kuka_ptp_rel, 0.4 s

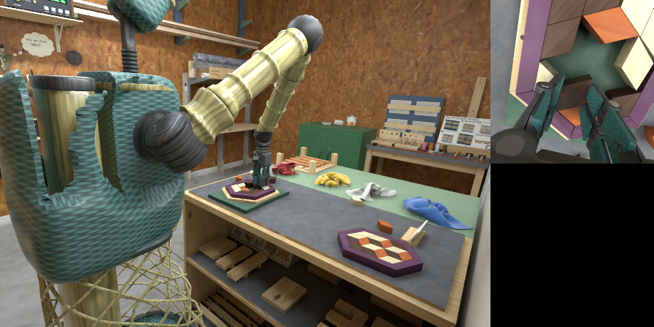R joints 131 11 33 116 -58 -38 64, 629 -32 76, 0 -1 -100, -6 100 -1, 34. Torso joints 595. Base. Camera -304 -841 508, 69 68 -27, 71 -70 4

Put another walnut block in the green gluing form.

GRIP(49.8)
